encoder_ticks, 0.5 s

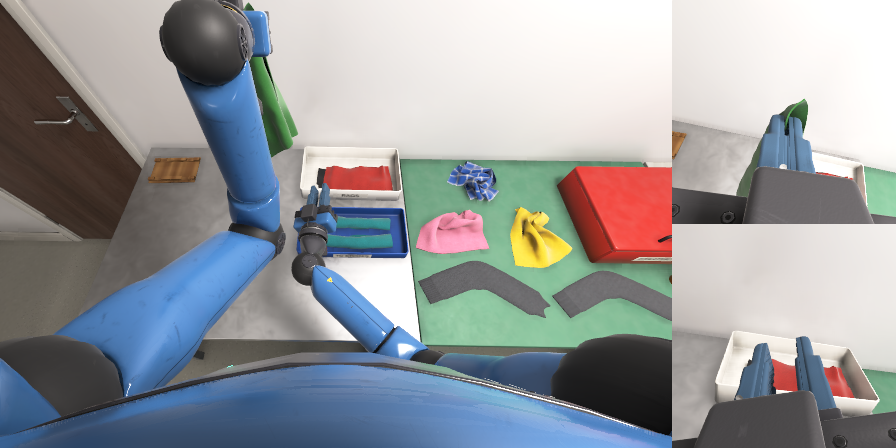R joints -47 4 89 -82 -52 60, 563 41 251, 99 -9 -7, -5 -92 38, 22. L joints -15 43 133 -19 -111 -1, 602 143 631, 91 6 -41, 6 -100 -3, 2. Torso joints 832. Base. Head 0 60. Camera 97 0 891, 50 0 -87, 0 -100 0
1518,2091,3066,1112,1457,2730,22,1873,2541,3566,1832,785,2042,2,832,0,0,2048,2047,2733

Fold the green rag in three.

1508,2155,2927,790,1411,2999,22,1868,2549,3562,1826,782,2040,0,832,0,0,2048,2047,2733
